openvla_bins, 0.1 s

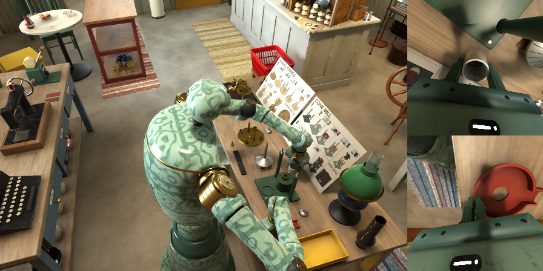R 298 424 1211, 4 72 69, 88 -35 31, 4. L 461 169 1423, 5 72 69, -60 -53 60, 51. Base. Camera 1174, -4 -72 -69

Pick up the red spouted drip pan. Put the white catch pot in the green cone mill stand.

128 121 121 128 128 128 1 127 116 115 128 128 128 96 128 128 128
